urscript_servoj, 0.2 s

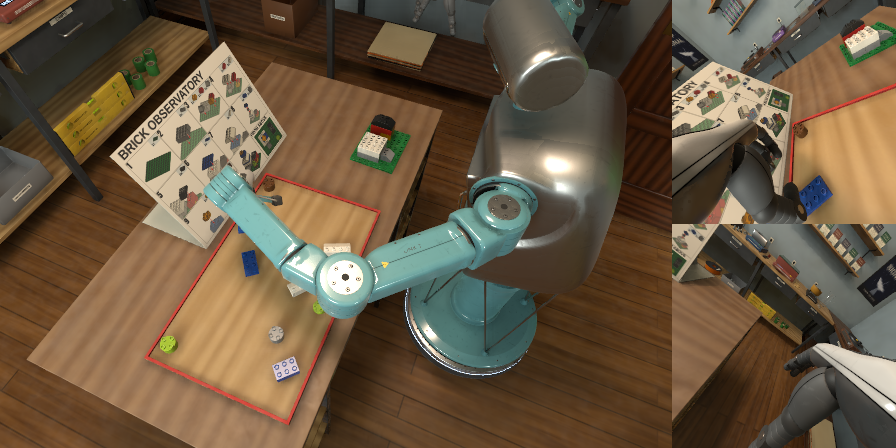R joints 128 98 -76 131 -95 92 -138, 419 -420 205, 0 0 -100, 98 -20 0, 96, tips 15 -12 123, 21 106 124, 4 106 125. L joints 104 52 -81 76 108 -65 -38, 641 284 82, 0 0 -100, -54 84 0, 26, tips 16 -19 106, 16 -75 107, 7 -44 74. Torso joints 143. Base. Camera 229 743 888, 21 -51 -83, -92 -40 1
servoj([2.2380, 1.7118, -1.3227, 2.2862, -1.6512, 1.5989, -2.4003]) # right
rq_move(0) # right
set_thumb([0.015, -0.012, 0.123]) # right
set_index([0.021, 0.106, 0.124]) # right
set_middle([0.004, 0.106, 0.125]) # right
servoj([1.8084, 0.9162, -1.4094, 1.3221, 1.8933, -1.1427, -0.6638]) # left
rq_move(187) # left
set_thumb([0.016, -0.019, 0.106]) # left
set_index([0.016, -0.075, 0.107]) # left
set_middle([0.007, -0.044, 0.074]) # left
set_torso([0.143])
set_base([0.000, 0.000, 0.0000])

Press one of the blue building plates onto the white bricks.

servoj([1.7489, 0.9178, -1.4009, 1.2555, 1.8915, -1.1100, -0.7311]) # left
set_index([0.016, -0.074, 0.107]) # left
